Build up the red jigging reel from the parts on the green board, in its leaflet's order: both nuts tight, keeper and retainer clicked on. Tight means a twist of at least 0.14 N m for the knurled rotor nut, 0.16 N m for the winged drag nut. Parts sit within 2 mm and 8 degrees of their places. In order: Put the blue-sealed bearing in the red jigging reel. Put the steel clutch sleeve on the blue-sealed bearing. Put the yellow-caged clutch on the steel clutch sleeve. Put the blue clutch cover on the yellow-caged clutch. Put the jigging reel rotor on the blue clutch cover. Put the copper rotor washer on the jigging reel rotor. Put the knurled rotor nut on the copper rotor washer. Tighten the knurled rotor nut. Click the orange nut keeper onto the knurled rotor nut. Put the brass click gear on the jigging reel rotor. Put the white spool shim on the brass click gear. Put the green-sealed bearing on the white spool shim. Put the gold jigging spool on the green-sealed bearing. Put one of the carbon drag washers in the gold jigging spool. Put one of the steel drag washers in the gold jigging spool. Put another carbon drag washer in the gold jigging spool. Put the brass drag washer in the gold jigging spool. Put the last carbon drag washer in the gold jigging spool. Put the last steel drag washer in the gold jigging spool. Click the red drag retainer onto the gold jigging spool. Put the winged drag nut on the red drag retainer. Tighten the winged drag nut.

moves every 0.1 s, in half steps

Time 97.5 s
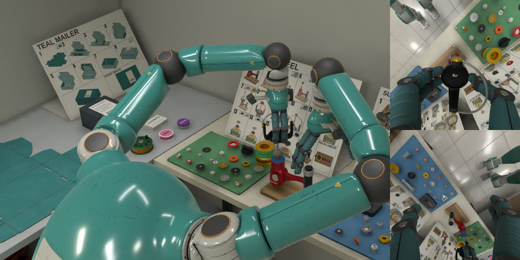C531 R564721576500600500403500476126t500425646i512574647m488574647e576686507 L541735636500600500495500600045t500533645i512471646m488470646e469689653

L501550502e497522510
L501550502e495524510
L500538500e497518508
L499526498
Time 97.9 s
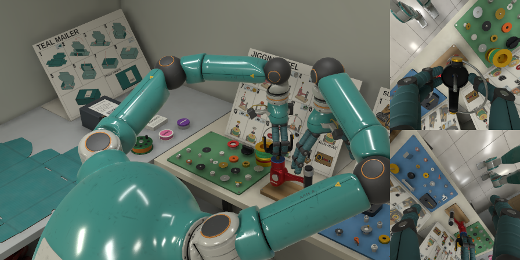C531 R564721576500600500403500476126t500425646i512574647m488574647e576686507 L541747637499600500495500600045t500533645i512471646m488470646e469693655

L500520500
L500520500
L500520500499500498500
L500518500
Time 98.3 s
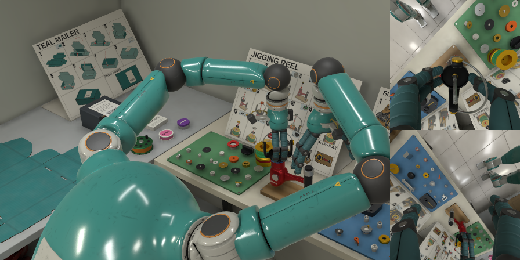C531 R564721576500600500403500476126t500425646i512574647m488574647e576686507 L541751637500600500495500600045t500533645i512471646m488470646e469695656

L500510500
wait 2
Lt500492499i500507499m500507499
Lt500499500i500501500m500501500
Lt500501500i500499500m500499500
Lt500502500i500497500m500497500
Lt500503500i500496500m500496500
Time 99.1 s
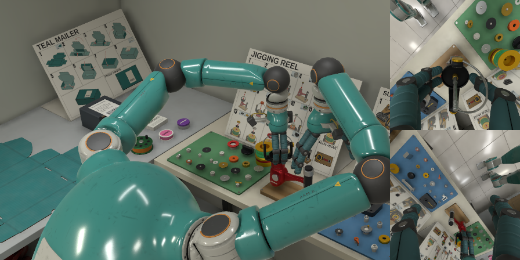C531 R564721576500600500403500476126t500425646i512574647m488574647e576686507 L541752637500600500495500600050t500535646i512468646m488468646e469696656

Lt500508500i500491500m500491500
Lt500515500i500484500m500484500
Lt500515500i500483500m500484500
hold
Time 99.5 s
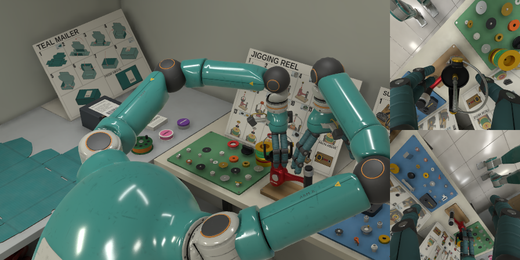C531 R564721576500600500403500476126t500425646i512574647m488574647e576686507 L541752637500600500495500600077t500548646i512454647m488454647e469696656

hold
Lt500501500
hold
Lm500499500
hold
L500490500
L500474500
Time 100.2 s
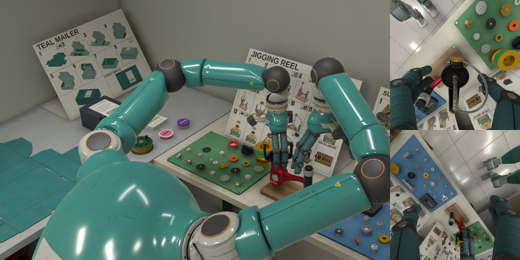C531 R564721576500600500403500476126t500425646i512574647m488574647e576686507 L541752637500600500495500600086t500552646i512449646m488449647e469696656

L502456499
L502444499
L500444500
L501456502
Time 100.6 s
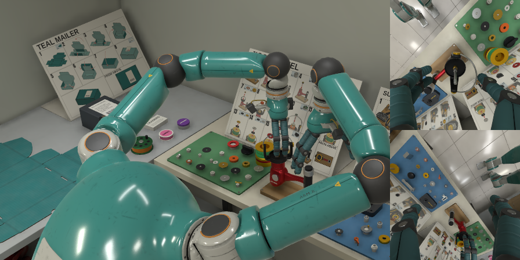C531 R564721576500600500403500476126t500425646i512574647m488574647e576686507 L541742637500600500495500600086t500552646i512449646m488449647e469691654

L500472500
hold
hold
hold
hold
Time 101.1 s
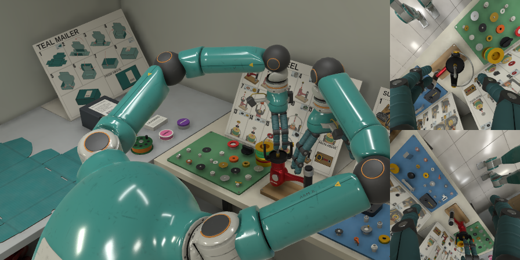C531 R564721576500600500403500476126t500425646i512574647m488574647e576686507 L541737637500600500495500600086t500552646i512449646m488449647e469689653

hold
L500480500501504502500t500492500i500509500m500509500
L497460503501506502500t500488500i500512500m500512500
L477452513502512499500i500512500m500512500
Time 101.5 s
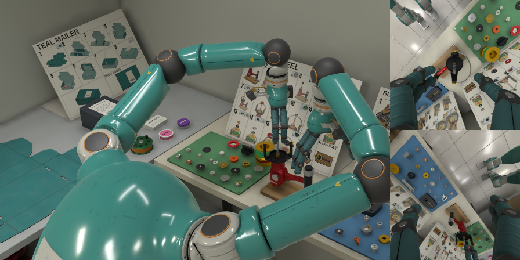C531 R564721576500600500403500476126t500425646i512574647m488574647e576686507 L540731637500600500499500600069t500544646i512457646m488457647e469688652

L455460528500520500500t500494500i500512500m500512500
L436496540500522500500t500496500i500512500m500512500
L426534546500522500500t500494500i500512500m500512500
L421554550500522500500t500488500i500512500m500512500
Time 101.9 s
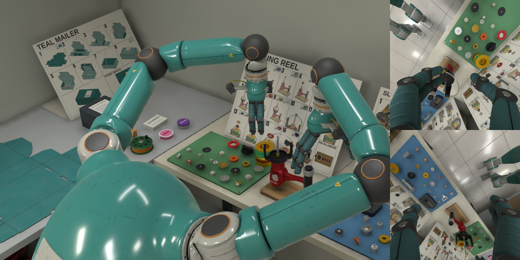C531 R564721576500600500403500476126t500425646i512574647m488574647e576686507 L526733646500600501515499599049t500537646i512471647m488471647e456688660

L423556549498522501500t500488500i500505500m500505500
L422556547498522501500t500488500i500505500m500505500e413520529
L422554547500522500500t500497499m500503499
L422554547501522502500t500494497i500509498m500509498
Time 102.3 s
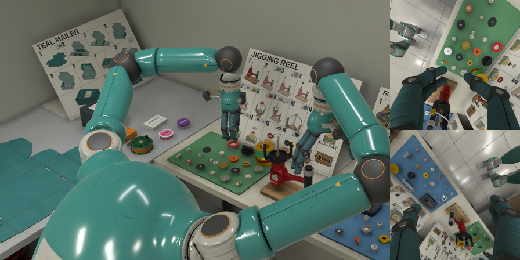C531 R564721576500600500403500476126t500425646i512574647m488574647e576686507 L508745657500600500532500595031t500526645i512478647m488478646e437693667

L422556547501522502500t500496499i500502500m500502500
L424554547500522500500t500490498i500504499m500504499
L424554547498522501500t500500502i500497501m500497501
L423554549500522500500i500498501m500498501
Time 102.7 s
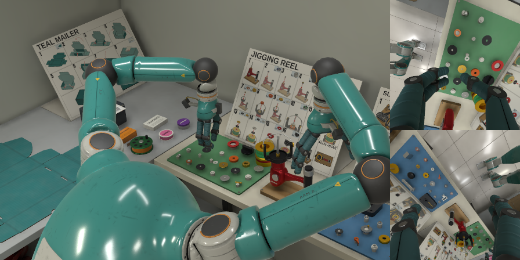C531 R564721576500600500403500476126t500425646i512574647m488574647e576686507 L491758667500600500548500588023t500520645i512480646m488480646e419698668

L423554549500522500500
L429552543500522500500t500502500
L440548538500522500500
L460544524500522500500
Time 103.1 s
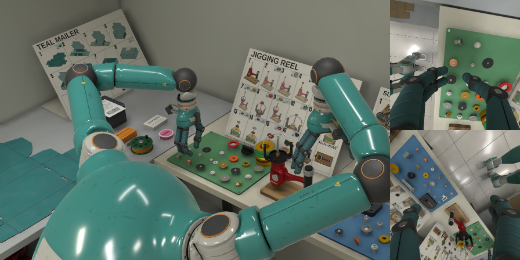C531 R564721576500600500403500476126t500425646i512574647m488574647e576686507 L476769676500600500562500579027t500523645i512479647m488479647e404700666

L481536512500520500500
L493520505501512502500
hold
L502502499500500500500
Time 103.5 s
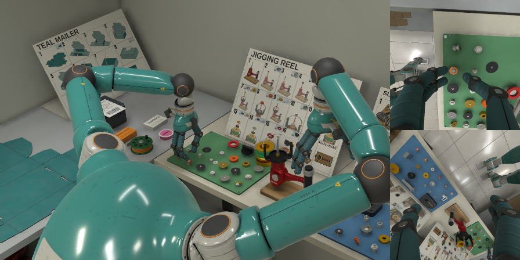C531 R564721576500600500403500476126t500425646i512574647m488574647e576686507 L475773677500600500568500574027t500523645i512479647m488479647e403701665

hold
L500500500
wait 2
L500516500
L497532499
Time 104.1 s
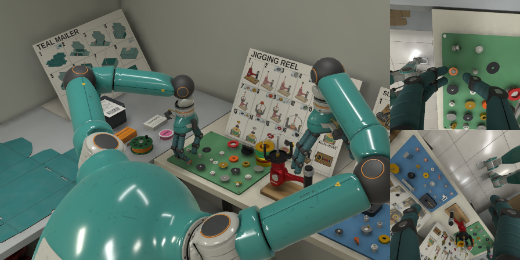C531 R564721576500600500403500476126t500425646i512574647m488574647e576686507 L475775677500600500567500574027t500523645i512479647m488479647e403701665

L497534499
L500526500
L500514500
L500504500
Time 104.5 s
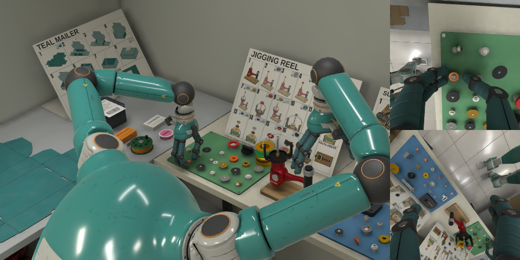C531 R564721576500600500403500476126t500425646i512574647m488574647e576686507 L474779677500600500567500574027t500523645i512479647m488479647e403702666

hold
Li500499500
Lt500496500i500504500m500504500
Lt500495500i500505500m500505500
Lm500505500
Lt500495500i500505500m500505500
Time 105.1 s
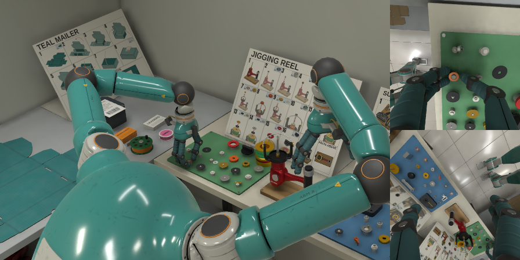C531 R564721576500600500403500476126t500425646i512574647m488574647e576686507 L474779677500600500567500574018t500518645i512483647m488483647e403702666

Lt500495500i500505500m500505500
Li500505500m500505500
Lt500501500i500505500m500502500
Lt500497499i500502499m500502499
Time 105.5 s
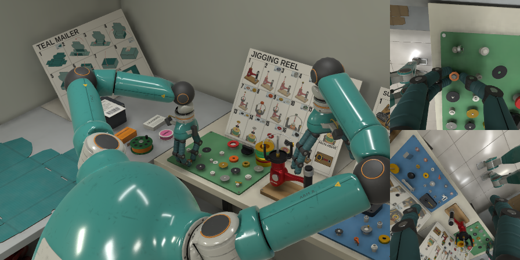C531 R564721576500600500403500476126t500425646i512574647m488574647e576686507 L474779677500600500567500574013t500516646i512486647m488486647e403702666

Lt500493497i500503498m500504498
Lt500492497i500503498
Li500504499m500504499
Lt500494498
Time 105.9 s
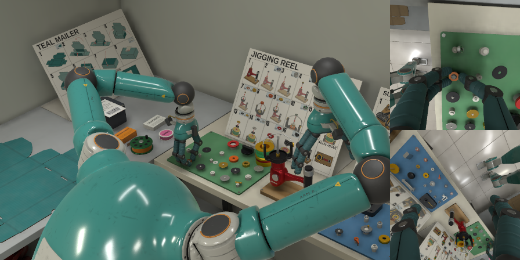C531 R564721576500600500403500476126t500425646i512574647m488574647e576686507 L474779677500600500567500574011t500515645i512487646m488487646e403702666

hold
hold
L500494500
L502484499500502500500
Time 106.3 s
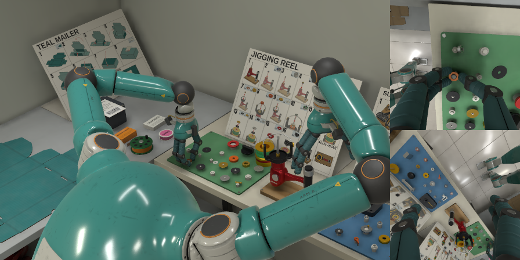C531 R564721576500600500403500476126t500425646i512574647m488574647e576686507 L474779677500600500568500574011t500514645i512486647m488486647e403702666

L510472494500510500500
L522464485500518500500i500505498m500505498e513488501
L541458473500520500500e530486506
L558450462500520500500
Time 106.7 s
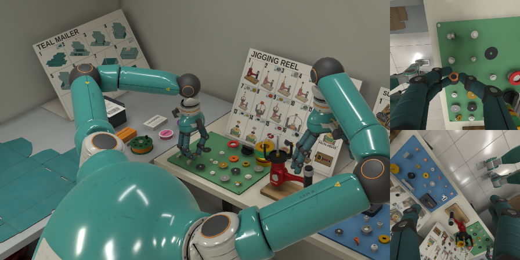C531 R564721576500600500403500476126t500425646i512574647m488574647e576686507 L481770672500600500576500565011t500514645i512487647m488487647e407700666

L567446457500520500500
L570444454500520500500
L572442453500520500500
L574440452500520500500
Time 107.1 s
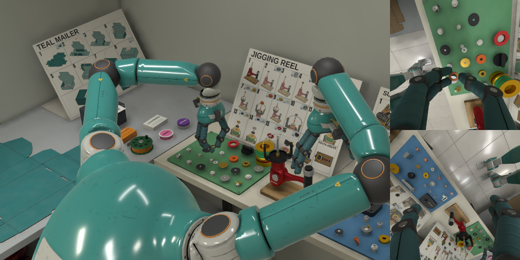C531 R564721576500600500403500476126t500425646i512574647m488574647e576686507 L497757662500600500585500552011t500515645i512487646m488487647e421699668

L574442452500520500500
L574442452500520500500
L572442453500520500500e580478486
L572442453500520500500e580474480
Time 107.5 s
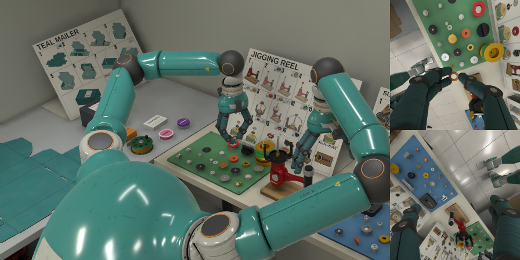C531 R564721577500600500403500476126t500425646i512574647m488574647e576686507 L513744652500600500592500538011t500515645i512487646m488487647e439695667

L572442453500520500500e580472473
L574442452500520500500e582476468
L574442454502520499500
L573446455501522497500
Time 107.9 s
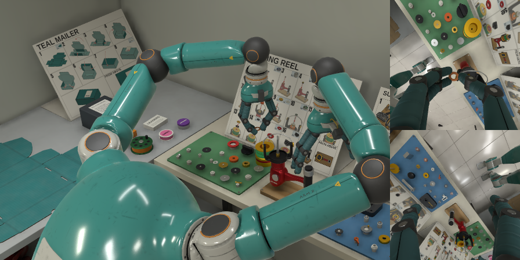C531 R564721576500600500403500476126t500425646i512574647m488574647e576685507 L530731641500600500597500523011t500515645i512487646m488487647e457690660

L567468457499520498500
L558492461500520500500
L536516476500520500500
L515528490501518497500
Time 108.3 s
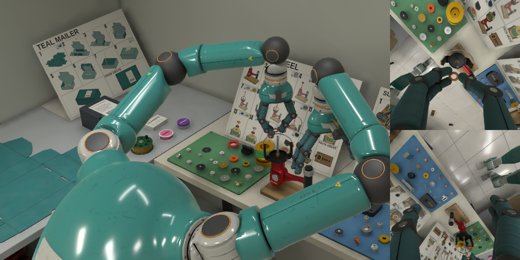C531 R564721576500600500403500476126t500425646i512574647m488574647e576686507 L540731635499600500600501508011t500515645i512487646m488487647e470689653

L504522499499512498500
hold
hold
hold
hold
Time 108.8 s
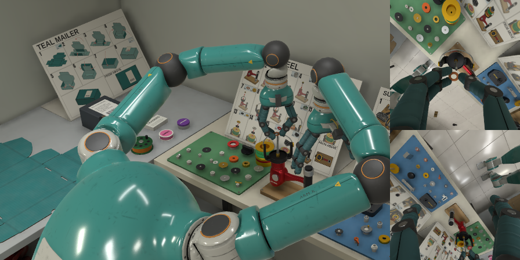C531 R564721576500600500403500476126t500425646i512574647m488574647e576686507 L540733634500600500600500504011t500515645i512487646m488487647e470691653

hold
hold
L504510509
L508520514
L506526510
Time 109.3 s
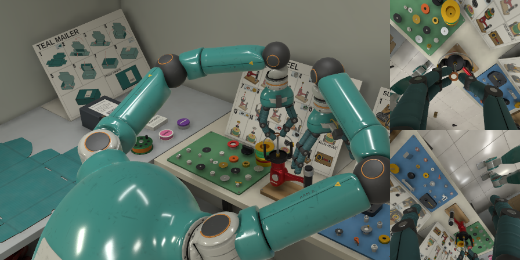C531 R564721576500600500403500476126t500425646i512574647m488574647e576686507 L541735636500600500600500505011t500515645i512487646m488487647e470692654

L504528505
L501528502502500499500
L498524501
L500514500
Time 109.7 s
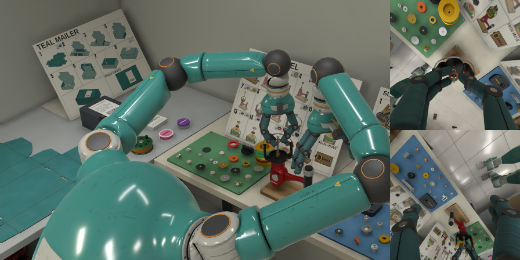C531 R564721576500600500403500476126t500425646i512574647m488574647e576686507 L541740637500600501600500504011t500515645i512487646m488487647e470694655

hold
hold
hold
Lt500498499i500503499m500503499
Lt500501500i500501500m500501500
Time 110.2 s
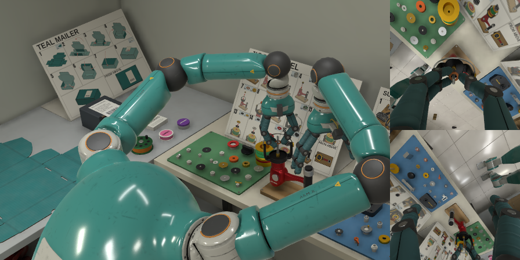C531 R564721576500600500403500476126t500425646i512574647m488574647e576686507 L541741637500600501600500505011t500515645i512487647m488487647e470695655

Lt500501500i500498500m500498500
Lt500502500i500497500m500497500
Lt500503500i500496500m500496500
Lt500505500i500494500m500494500
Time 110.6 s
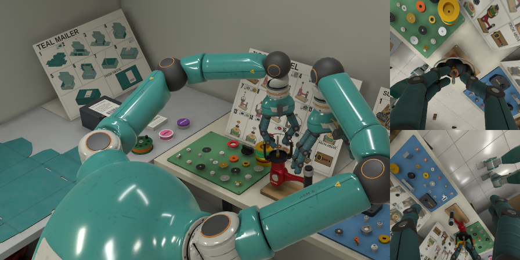C531 R564721576500600500403500476126t500425646i512574647m488574647e576686507 L541741637500600501600500505018t500518645i512483647m488483647e470695655

Lt500503500
Lt500502500i500497500m500497500
hold
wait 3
L500480500t500509500i500492500m500492500
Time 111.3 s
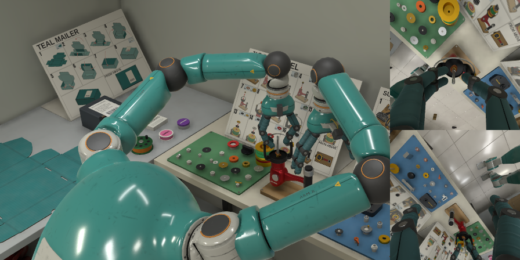C531 R564721576500600500403500476126t500425646i512574647m488574647e576686507 L541741637500600501600500505024t500521645i512480647m488480647e470695655

L500462500t500517500i500483500m500483500
L500456500t500524500i500476500m500477500
L500464500t500526500i500474500m500474500
L500484500t500522500i500477500m500477500
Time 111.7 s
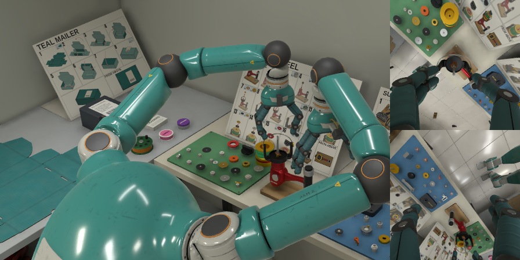C531 R564721576500600500403500476126t500425646i512574647m488574647e576686507 L541733637500600500600500505071t500545646i512456647m488457647e470691653

L498504501501502502500m500485499
L498514501i500493499
L500514500
L500512500
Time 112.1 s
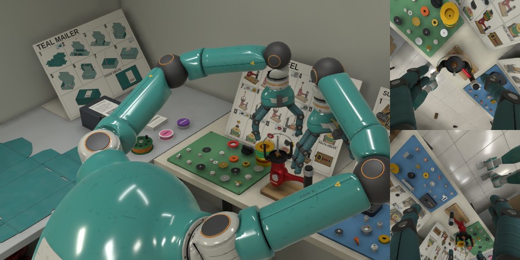C531 R564721576500600500403500476126t500425646i512574647m488574647e576686507 L541735637500600501600500504099t500558646i512442647m488442647e470692653

L498510501500502500500
L498510501
L500506500
hold
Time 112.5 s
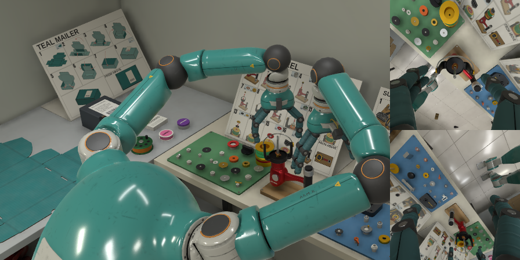C531 R564721576500600500403500476126t500425646i512574647m488574647e576686507 L541737637500600501600500503099t500559646i512442647m488442646e470693654

L502502499
hold
L500500500
hold
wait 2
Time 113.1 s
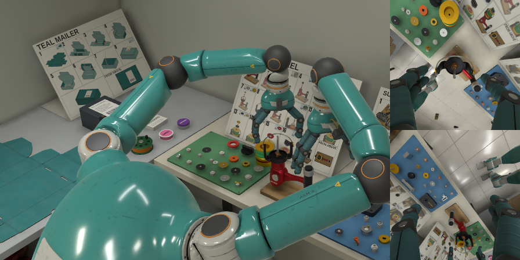C531 R564721576500600500403500476126t500425646i512574647m488574647e576686507 L541737637500600501600500503099t500559646i512442647m488442646e470693654

L500514500497500499500
L500528500
L500532500
L500530500
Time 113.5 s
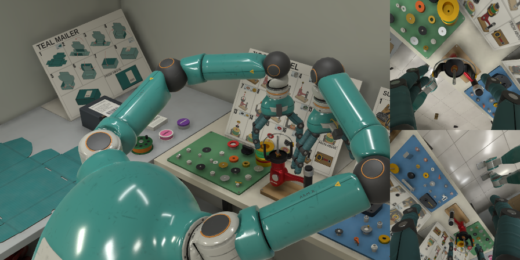C531 R564721577500600500403500476126t500425646i512574647m488574647e576686507 L541742637500600500600500503099t500559646i512442647m488442646e470695655

L500526500
L498522501
L500514500
hold
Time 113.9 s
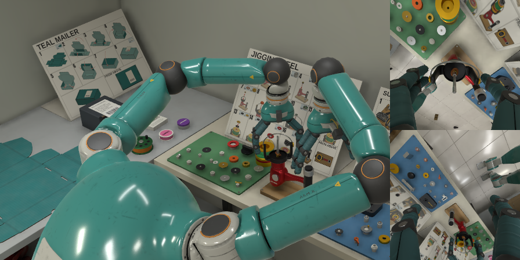C531 R564721576500600500403500476126t500425646i512574647m488574647e576686507 L541746637500600500600500503099t500559646i512442647m488442646e470698656

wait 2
Lt500494500i500505500m500505500
hold
Li500505500m500506500
Li500505500m500506500
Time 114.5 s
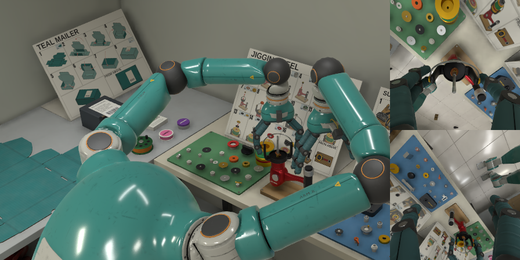C531 R564721576500600500403500476126t500425646i512574647m488574647e576686507 L541746637500600500600500503089t500553646i512447646m488447646e470698656

Li500505500m500506500
Lt500499500i500505500m500506500
Lt500497500i500505500m500506500
Lt500496500i500505500m500505500
Lt500496500i500505500m500500501
Lt500501500i500505500
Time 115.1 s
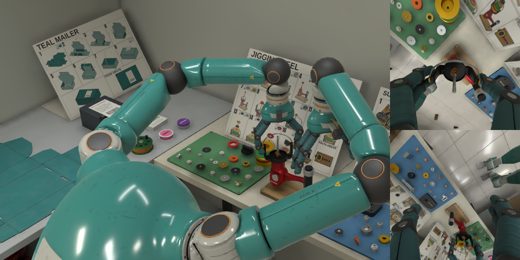C531 R564721576500600500403500476126t500425646i512574647m488574647e576686507 L541746637500600500600500503080t500551645i512454646m488453647e470698656

Lt500496500i500504500m500505500
Lt500490500i500507500m500509499
Lt500484500i500511500m500512499
hold
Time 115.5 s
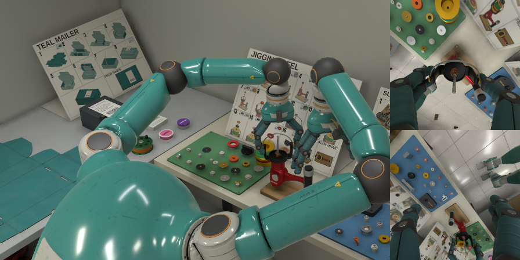C531 R564721576500600500403500476126t500425646i512574647m488574647e576686507 L541746637500600500600500503077t500549646i512455647m488454647e470698656

Lt500484499i500512499m500512499
Lt500485499
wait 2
L500490500e499486496
L500480500e500484496
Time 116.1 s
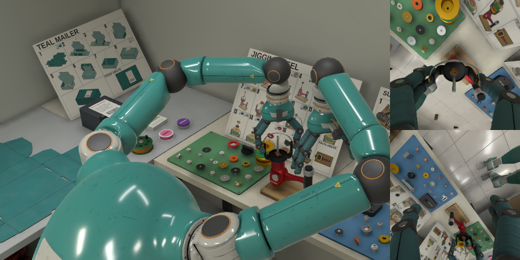C531 R564721576500600500403500476126t500425646i512574647m488574647e576686507 L541745637500600500600500503077t500549646i512456646m488455647e470696655

L500476500
L500478500
L501488502
L501494504
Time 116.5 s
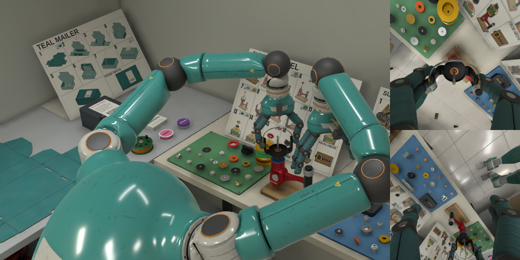C531 R564721576500600500403500476126t500425646i512574647m488574647e576686507 L541741637500600500600500503077t500549646i512456646m488455647e470694655

L499500503
L496500501
L496500500
L497500497
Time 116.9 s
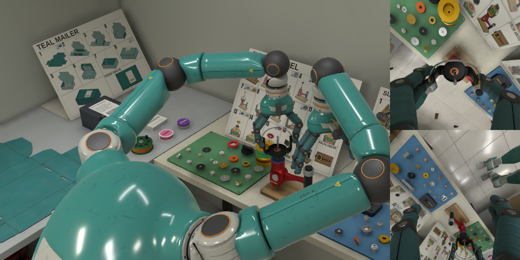C531 R564721576500600500403500476126t500425646i512574647m488574647e576686507 L541741637500600500600500503077t500549646i512456646m488455646e469694655

L499500496
L499500496
L500500496
L503500497
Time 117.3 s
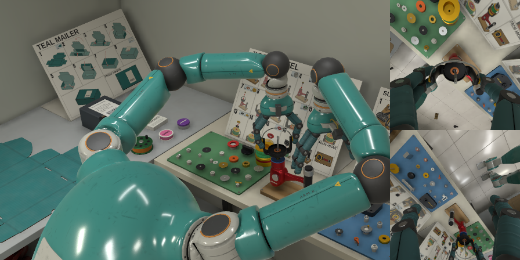C531 R564721576500600500403500476126t500425646i512574647m488574647e576685507 L541741636500600500600500503077t500549646i512456646m488455646e469694655

L504500499
L504500499
L504500500
L503498503
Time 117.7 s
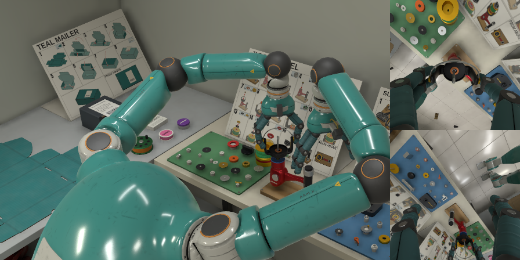C531 R564721576500600500403500476126t500425646i512574647m488574647e576685507 L541741636500600500600500503077t500549646i512456646m488455646e470695655

L501498504
L501500504
L500500504
hold
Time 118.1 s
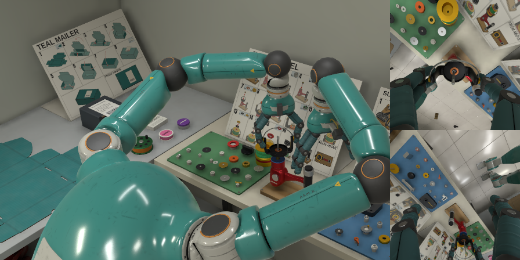C531 R564721576500600500403500476126t500425646i512574647m488574647e576685507 L541741637500600500600500503077t500549645i512456646m488455646e470695655

L498500501
L497500499
L499504496
L499510498
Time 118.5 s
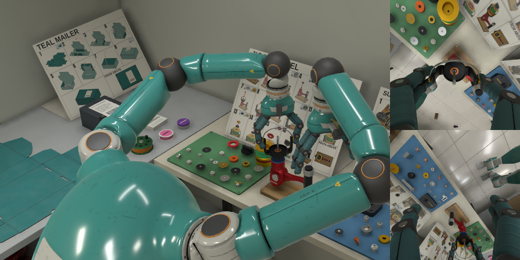C531 R564721576500600500403500476126t500425646i512574647m488574647e576685507 L541742637500600500600500503077t500549645i512456646m488455646e470695655

L500512500
L500510500
L500510500
L500512500
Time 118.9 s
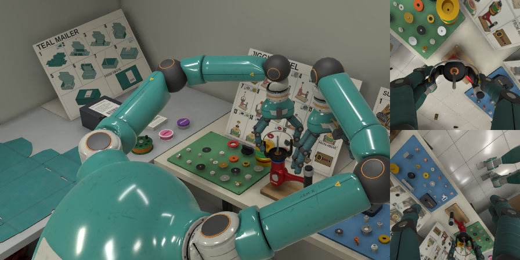C531 R564721576500600500403500476126t500425646i512574647m488574647e576686507 L541744637500600500600500503077t500549645i512456646m488455646e470696655

L500512500
L500510500
hold
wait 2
L500500500t500493500i500506500m500506500
